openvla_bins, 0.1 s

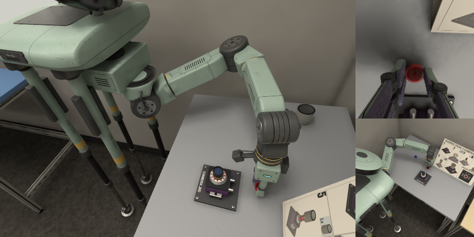R 241 193 610, 14 71 69, -28 69 -66, 28. Base. Camera 624, -14 -72 -68

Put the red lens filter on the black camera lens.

127 124 124 123 102 104 43 128 128 128
